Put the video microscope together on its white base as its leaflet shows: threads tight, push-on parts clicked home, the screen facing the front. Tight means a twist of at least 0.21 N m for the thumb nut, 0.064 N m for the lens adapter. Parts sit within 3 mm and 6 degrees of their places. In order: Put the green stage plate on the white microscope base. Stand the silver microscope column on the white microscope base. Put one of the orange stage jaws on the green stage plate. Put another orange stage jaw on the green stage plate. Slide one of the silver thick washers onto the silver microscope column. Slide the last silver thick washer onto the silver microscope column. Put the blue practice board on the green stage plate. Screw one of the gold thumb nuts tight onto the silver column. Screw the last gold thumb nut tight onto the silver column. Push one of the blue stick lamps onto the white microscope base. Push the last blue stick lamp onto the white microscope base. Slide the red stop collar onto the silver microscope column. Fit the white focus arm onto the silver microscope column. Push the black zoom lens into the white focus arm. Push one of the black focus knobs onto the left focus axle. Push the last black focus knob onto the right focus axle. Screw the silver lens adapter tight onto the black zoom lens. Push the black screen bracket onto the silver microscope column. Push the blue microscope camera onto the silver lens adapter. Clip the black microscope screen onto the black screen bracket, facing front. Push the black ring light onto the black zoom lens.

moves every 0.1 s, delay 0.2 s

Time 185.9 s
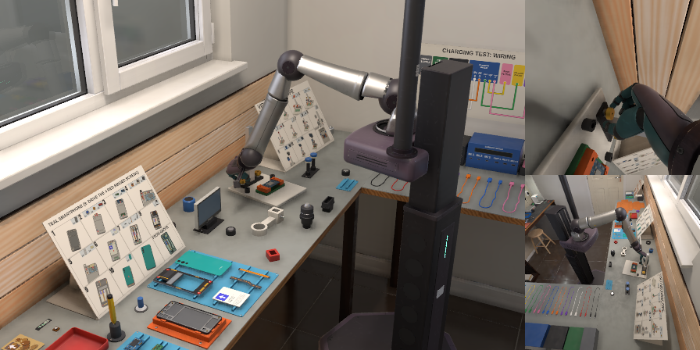C525 R484757787533577555415499552016t515527625i515574626m507544574r490540566l479539559e528635744

R482500512i500492498
R483500501i500499500
R488499490i500503501
R489498484
R488498481t503506499
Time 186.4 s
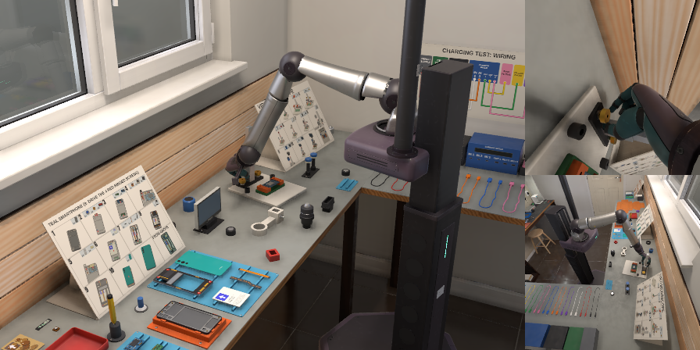C525 R481758791534577554415500553015t513523625i515563625m507544574r490540566l479539559e528637745

R488498482t505509499
R496498482t506512498
R510498482t506513498
R520499488t502507498
R520499499t499499500
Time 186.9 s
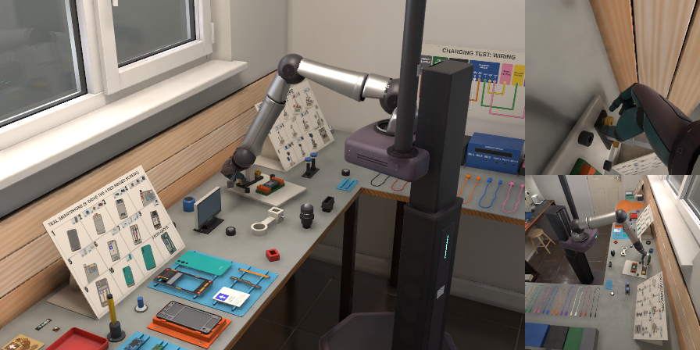C525 R477758784533577555415499553012t516528624i515566626m507544574r490540566l479539559e527637741

R515499510t498496501
R513500517
R515500521i499498499
R517500521
R510501521i499493499
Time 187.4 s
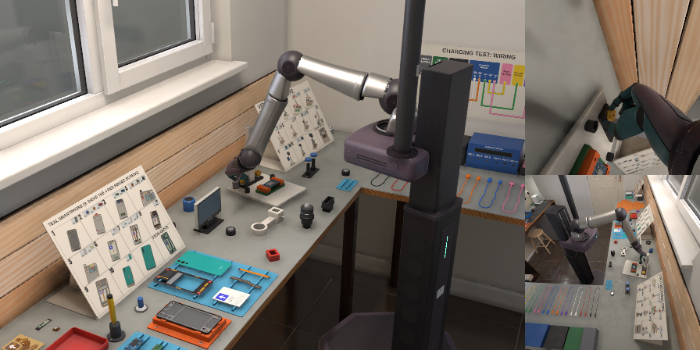C525 R482757784532577555414499552015t515528624i516570626m507544574r490540566l479539559e528635742

R494501519i500490498
R482499512i500493499
R482499500i500499500
R487499490i500502501
R489499483
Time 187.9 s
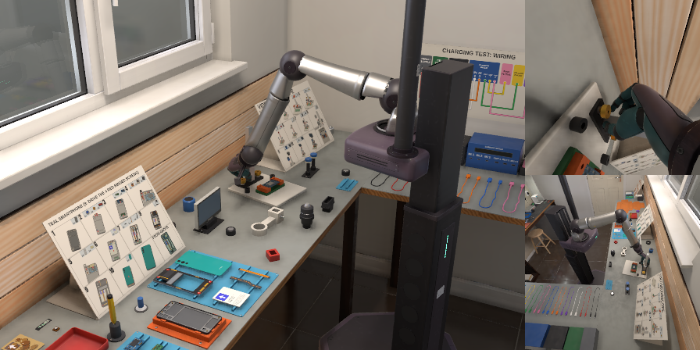C525 R482758792534577554415500553013t515526625i515564625m507544574r490540566l479539559e529637745

R488499480t504506499
R488498482t506509499i500501500
R496498482t507512499
R509498481t507514498
R520499488t503510498
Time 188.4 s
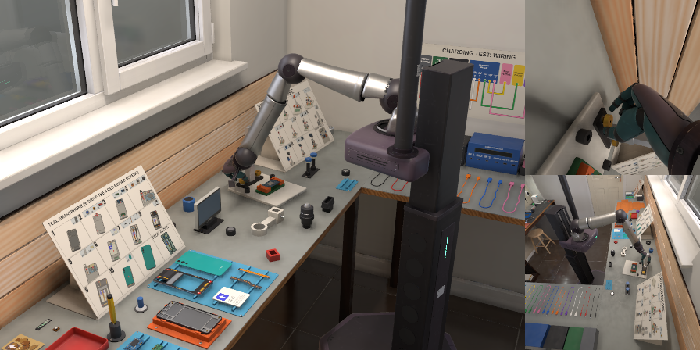C525 R478758786533577555415500553019t514521625i515566626m507544574r490540566l479539559e527638742

R520499499t499500500
R515498510t498496501
R514499517t497495501
R516500522
R517500524i498498499
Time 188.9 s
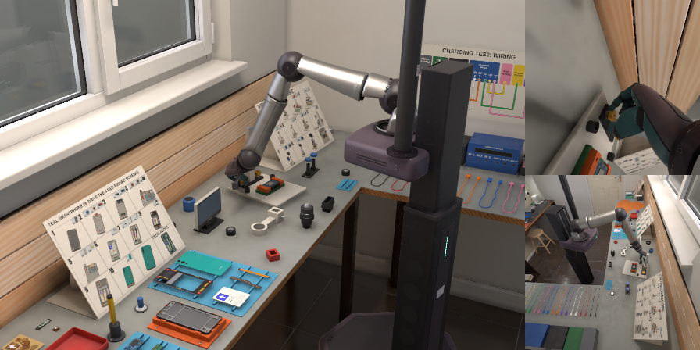C525 R482758782532577555414499552011t516529624i517568626m507544574r490540566l479539559e527635741

R511500525i498497499
R498500527i498496500
R489500521i498496500
R489500507i497497500
R487499490i499500500
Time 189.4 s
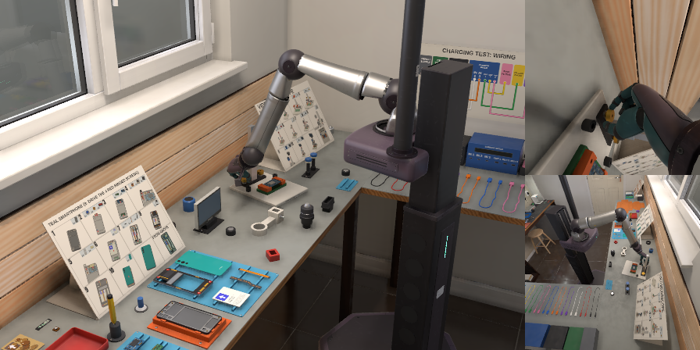C525 R483757791533577555415499552014t515526625i515566625m507544574r490540566l479539559e529636745

R487499484t501508499i500501500
R488499482t503510499
R492499484t504512498
R498499489t502508498
R501499494t500501500
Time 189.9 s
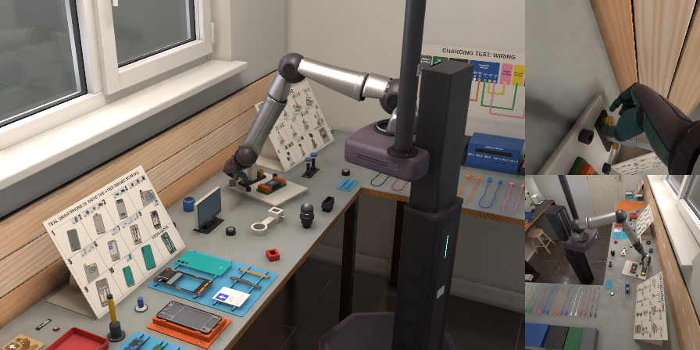C525 R478758787533577555415499553013t515527625i515566625m507544574r490540566l479539559e527638742

Rt499497501
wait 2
Rt500499500
hold
R506499496
R513499489
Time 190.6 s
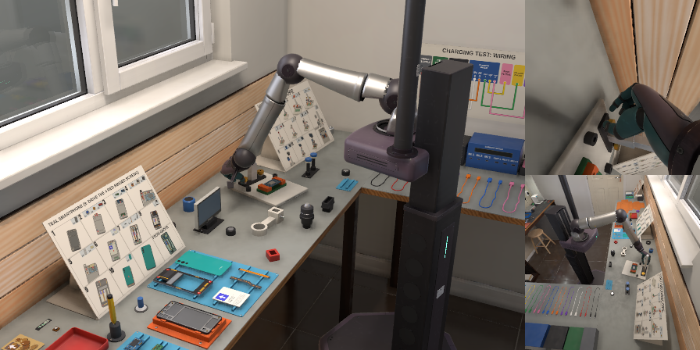C525 R478758785533577555415499553012t515528625i515566625m507544574r490540566l479539559e527638741

R517499489
R515499499
R513499510
R512499516
R510499517
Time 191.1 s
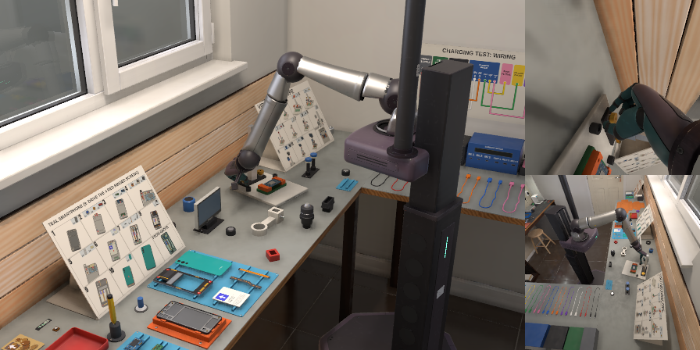C525 R482758783533577555415499553012t515528625i515566625m507544574r490540566l479539559e527636741

R508499516
R504501514i499500500
R497502507
R493503501
Ri498500500
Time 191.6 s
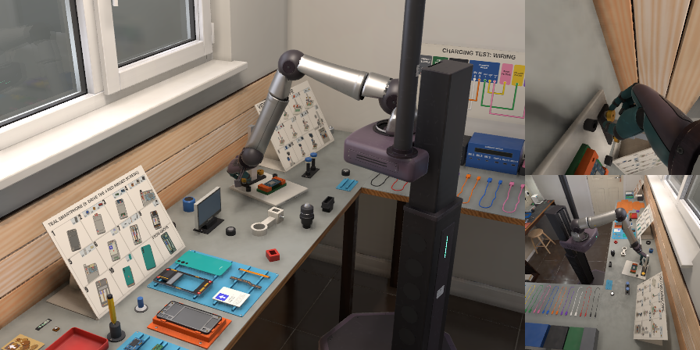C525 R483758787532577555414499552013t515528624i516566625m507544574r490540566l479539559e528635743

hold
hold
Ri500499500
hold
Ri501500500
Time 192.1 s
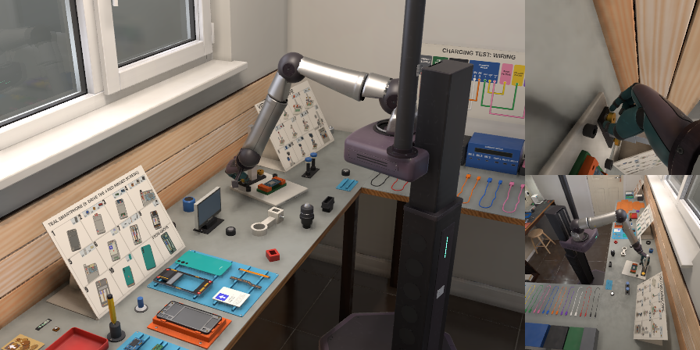C525 R481759787533577555415499553013t515528624i515566625m507544574r490540566l479539559e528637743

R501499500i500501500
R501499500500498500500t500495500i500505500
R502499499500494500500
R502499499500489500500
R503499499500483501500
R503499499500480500500
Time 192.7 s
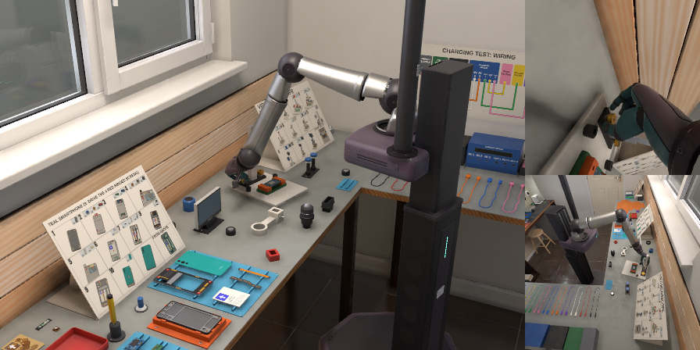C525 R481759787531577556413500549019t515523624i515570625m507544574r490540566l479539559e528636742

R504499500500478500500
R504500499500478500500
R504500499500477500500
R504499499499479500500
R504499499499482500500
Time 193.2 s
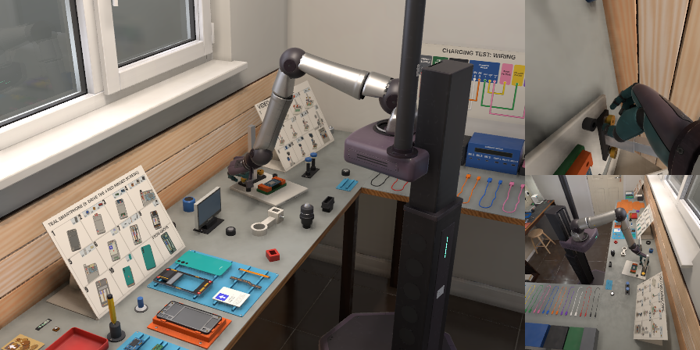C525 R481758787513576563402499522020t515523624i515571625m507544574r490540566l479539559e530633746

R503500499499487501500
R502500500
hold
R501499500
R501499500500500500500
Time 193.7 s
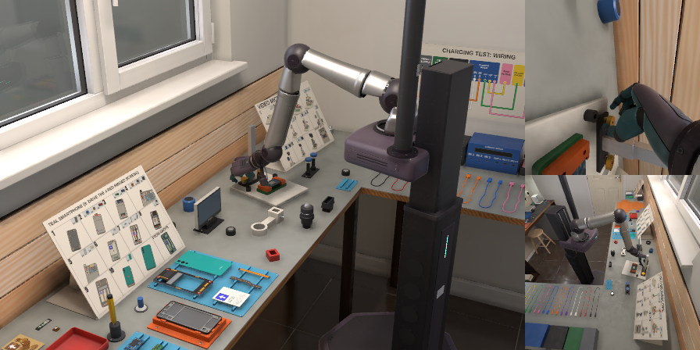C525 R482759787500577564400499501020t515523624i515571625m507544574r490540566l479539559e533632752

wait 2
Rt500506500i500495500
hold
Rt500501500i500495500
Ri500495500
Ri500495500
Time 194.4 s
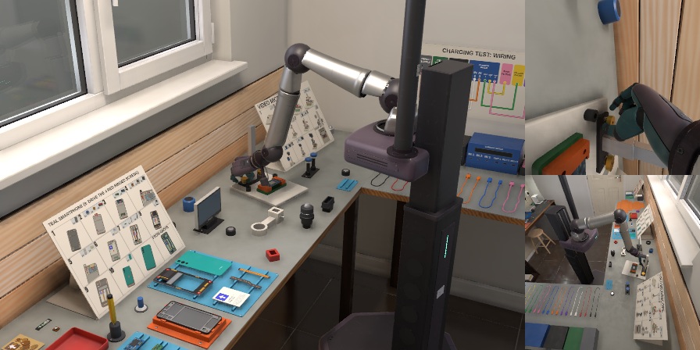C525 R482759787500577564400499501016t515524625i515567626m507544574r490540566l479539559e533632752

Ri500494500
Ri501494500
Ri501494500
Ri501494500
Ri500494500
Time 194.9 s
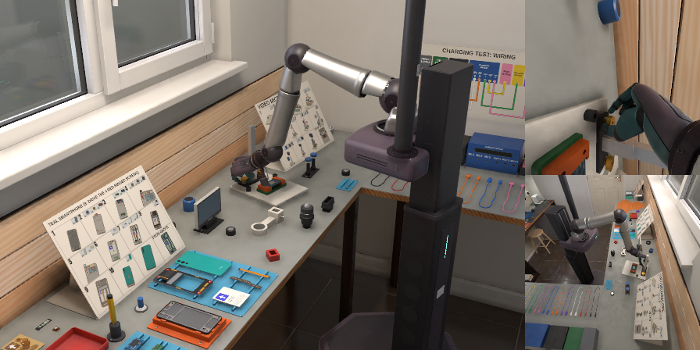C525 R482759787500577564400499501013t515523625i516558626m507544574r490540566l479539559e533632752

Rt500504499i500496499
Rt501514497i502490496m500500499r500500499l500500499
Rt501520495i503484493m500500497r500500497l500500497
Rt502522494i503484492l501500497
Rt502523493i503483491m500500497r500500497
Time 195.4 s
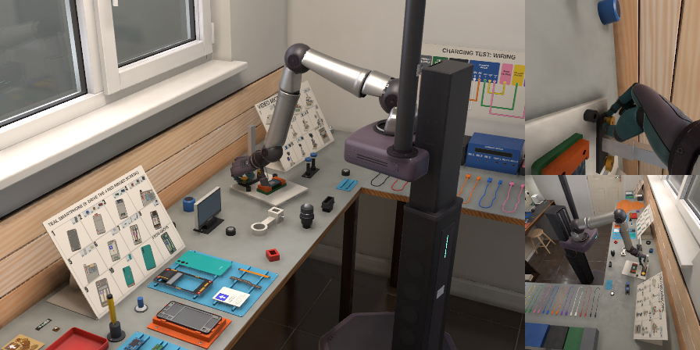C525 R482759787500577564400499501007t515525624i517551625m507544573r490540565l478539559e533632752

R500498501500503500500t503525492i504480489m500500497r500500497l501501498
R499498502501507500500t503527491i504478488m500500497l500500498
R498498502501512501500t504529489i505476486m500500497r500500497l500500498
R498497503501516501500t501525489i504479488m500500497l500500498
R499496503501518500500t501524490m500500497r500501497l500501498
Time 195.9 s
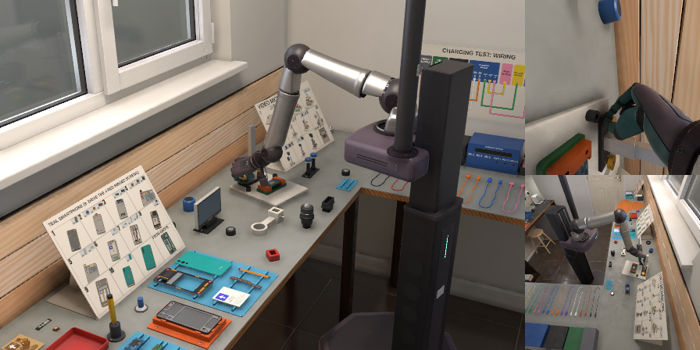C525 R482759786503577563400500505000t517534623i518544622m507544568r490540560l479540555e532633749

R499496503501518500500t497501502i498508504m500499507r500500507l500499506
R499497503501519500500t498503502
R499497504501519501500t499504501
R499497505501520500500t500506498i500501500r499501501l500500501
R499497505501521500500m500501499r500501498l500500499
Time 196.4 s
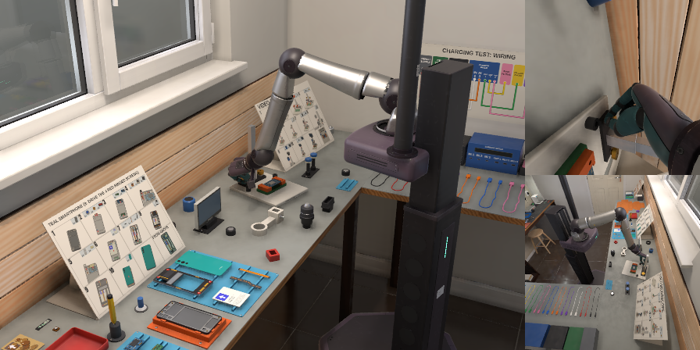C525 R481759786519577561405500531000t516537625i518545623m507543573r491540565l479539559e527634741

R499497505501522500500t500508497i500497499m500500498l500501498
R500497505500523500500m500500498r500500498
R500497505500524500500m500500498
R501497505500524500500t501510497i501496499l501500499
R502497505501524500500t501511497i501495498m500500499r500500499
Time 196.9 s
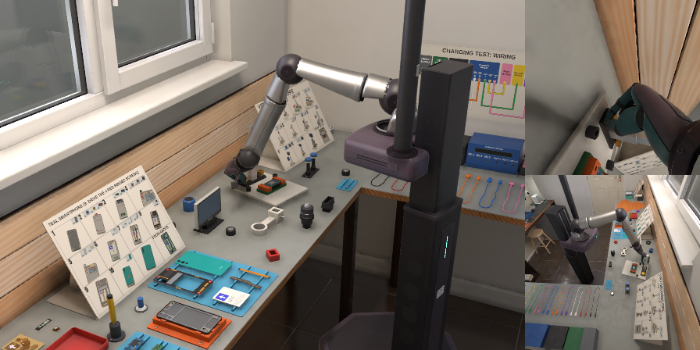C525 R481759786536577552419499558000t515536624i518546624m507543572r490541563l478540558e526639739

R502497505501525499500t501513497i501494498m500500499l500500499
R502498505501524499500t502515496i501493497m500500498r500501498l500500499
R503498505500518499500t502516495i501492496l500500499
Rt502515496i501494498l500500499
Rt502519493i501490495
